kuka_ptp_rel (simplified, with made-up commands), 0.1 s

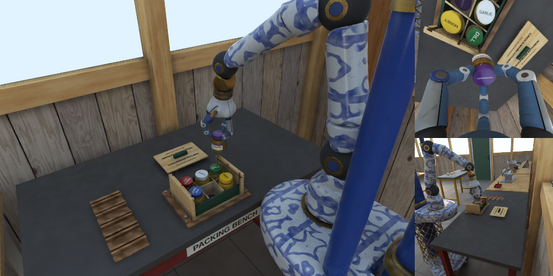R joints -7 6 11 120 -6 46 22, 441 107 181, 17 0 -99, 99 0 17, 37, tips 0 -27 145, 24 14 145, -22 13 145. Torso joints 544. Base. Camera -234 567 660, 73 -45 -52, -54 -84 -5

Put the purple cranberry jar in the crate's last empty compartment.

PTP_REL {A1 -2.01, A2 -1.00, A3 1.50, A4 1.20, A5 -0.58, A6 0.31, A7 3.68}
GRIP(22.3)
